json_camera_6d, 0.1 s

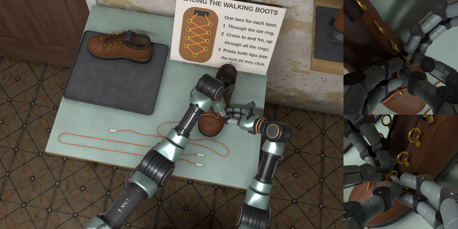R 219 -3 1401, -62 -27 74, 77 -38 51, 0, tips 0 -7 145, 12 8 146, -12 3 145. L 184 -19 1385, 25 30 92, 48 79 -39, 0, tips 0 6 147, 12 -5 148, -12 -5 148. Base. Camera 2144, 1 -36 -93
{"right": {"position": [0.219, -0.003, 1.401], "rotation": [-0.145, -0.885, -0.442, 0.770, -0.381, 0.512], "gripper": 0.000, "thumb": [0.000, -0.007, 0.145], "index": [0.012, 0.008, 0.146], "middle": [-0.012, 0.003, 0.145]}, "left": {"position": [0.184, -0.019, 1.385], "rotation": [0.840, -0.539, -0.054, 0.480, 0.787, -0.387], "gripper": 0.000, "thumb": [0.000, 0.006, 0.147], "index": [0.012, -0.005, 0.148], "middle": [-0.012, -0.005, 0.148]}, "base": [0.000, 0.000, 0.000]}

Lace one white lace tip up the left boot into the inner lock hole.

{"right": {"position": [0.219, -0.003, 1.401], "rotation": [-0.145, -0.885, -0.442, 0.770, -0.382, 0.511], "gripper": 0.000, "thumb": [0.000, -0.002, 0.142], "index": [0.012, 0.002, 0.144], "middle": [-0.012, 0.001, 0.144]}, "left": {"position": [0.184, -0.019, 1.385], "rotation": [0.841, -0.539, -0.054, 0.480, 0.787, -0.387], "gripper": 0.000, "thumb": [0.000, -0.001, 0.144], "index": [0.012, 0.002, 0.145], "middle": [-0.012, 0.001, 0.145]}, "base": [0.000, 0.000, 0.000]}
